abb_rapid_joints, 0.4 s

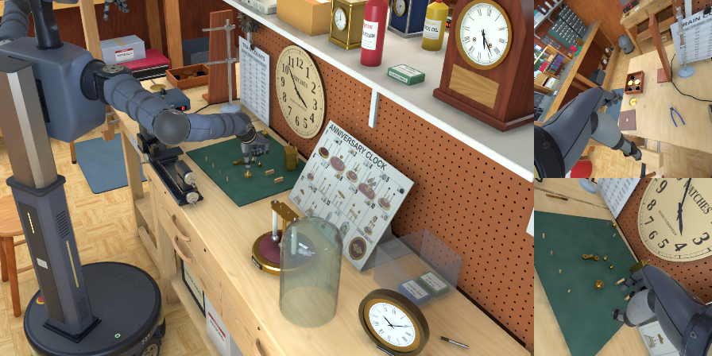R joints 89 116 -112 112 87 -33 -9, 331 -546 107, 0 -1 -100, 100 4 0, 23, tips 15 20 124, 15 74 126, 6 43 74, -10 40 66, -21 39 59. L joints 108 43 -71 102 77 -98 56, 540 175 457, 0 0 -100, -100 0 0, 96, tips 15 12 123, 21 -106 124, 4 -106 125, -13 -107 122, -28 -104 102. Torso joints 720. Base. Camera -1114 -1381 1111, 74 40 -54, 48 -88 0
T_ROB_R: MoveAbsJ [89.5,116.3,-111.6,111.9,86.9,-32.9,-8.9], vmax, fine, tool0;
T_ROB_R: g_MoveTo 23.0;
T_ROB_R: Set_thumb [15.1,20.5,124.4];
T_ROB_R: Set_index [15.3,73.6,125.7];
T_ROB_R: Set_middle [5.9,43.3,74.1];
T_ROB_R: Set_ring [-10.2,40.0,65.9];
T_ROB_R: Set_little [-21.1,38.6,59.2];
T_ROB_L: MoveAbsJ [107.9,42.7,-70.9,102.1,77.5,-98.5,56.1], vmax, fine, tool0;
T_ROB_L: g_MoveTo 96.0;
T_ROB_L: Set_thumb [15.1,12.0,123.1];
T_ROB_L: Set_index [21.1,-105.7,124.2];
T_ROB_L: Set_middle [4.0,-106.2,125.3];
T_ROB_L: Set_ring [-12.5,-106.9,121.5];
T_ROB_L: Set_little [-28.1,-104.4,102.2];
Set_torso [720.0];
Set_base [0.0,0.0,0.0];

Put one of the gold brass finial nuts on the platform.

T_ROB_R: MoveAbsJ [88.4,107.6,-115.4,111.3,81.5,-27.8,-2.0], vmax, fine, tool0;
T_ROB_R: Set_thumb [15.2,20.3,124.4];
T_ROB_R: Set_index [15.2,73.3,125.1];
T_ROB_R: Set_middle [5.8,43.4,74.1];
T_ROB_R: Set_ring [-9.6,40.2,65.6];
T_ROB_R: Set_little [-20.7,38.6,59.1];
T_ROB_L: MoveAbsJ [108.0,42.6,-70.9,102.0,77.6,-98.6,56.1], vmax, fine, tool0;
